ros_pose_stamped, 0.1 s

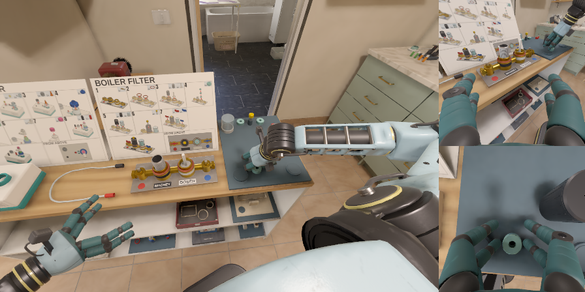R 386 -321 36, 36 -9 -93, -25 -97 0, 39, tips 19 -28 130, 19 27 130, -19 27 130, -19 -27 131. L 380 145 99, 50 -81 -31, -85 -52 0, 112, tips 19 66 131, 19 -66 131, -19 -66 131, -19 66 131. Base. Head -27 49. Camera 121 -36 545, 59 -30 -75, -45 -89 0
right_pose: {position: {x: 0.3861, y: -0.3206, z: 0.0358}, orientation: {x: 0.974, y: -0.124, z: 0.187, w: 0.024}}
right_gripper: {position: 0.0391}
right_thumb: {thumb_x: 0.0186, thumb_y: -0.0281, thumb_z: 0.1305}
right_index: {index_x: 0.0186, index_y: 0.0272, index_z: 0.1305}
right_middle: {middle_x: -0.0186, middle_y: 0.0272, middle_z: 0.1305}
right_ring: {ring_x: -0.0186, ring_y: -0.0271, ring_z: 0.1308}
left_pose: {position: {x: 0.3804, y: 0.1455, z: 0.0992}, orientation: {x: 0.706, y: -0.395, z: 0.513, w: 0.286}}
left_gripper: {position: 0.1117}
left_thumb: {thumb_x: 0.0186, thumb_y: 0.0661, thumb_z: 0.1310}
left_index: {index_x: 0.0186, index_y: -0.0661, index_z: 0.1310}
left_middle: {middle_x: -0.0186, middle_y: -0.0661, middle_z: 0.1310}
left_ring: {ring_x: -0.0186, ring_y: 0.0661, ring_z: 0.1310}
base: {forward: 0.0000, left: 0.0000, turn_left: 0.000}
head: {pan: -0.469, tilt: 0.851}

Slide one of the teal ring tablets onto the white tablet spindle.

right_pose: {position: {x: 0.3859, y: -0.3208, z: 0.0336}, orientation: {x: 0.974, y: -0.124, z: 0.187, w: 0.024}}
right_gripper: {position: 0.0425}
right_thumb: {thumb_x: 0.0186, thumb_y: -0.0295, thumb_z: 0.1315}
right_index: {index_x: 0.0186, index_y: 0.0295, index_z: 0.1310}
right_middle: {middle_x: -0.0186, middle_y: 0.0295, middle_z: 0.1310}
right_ring: {ring_x: -0.0186, ring_y: -0.0297, ring_z: 0.1313}
left_pose: {position: {x: 0.3802, y: 0.1457, z: 0.0992}, orientation: {x: 0.706, y: -0.396, z: 0.514, w: 0.286}}
base: {forward: 0.0000, left: 0.0001, turn_left: 0.000}
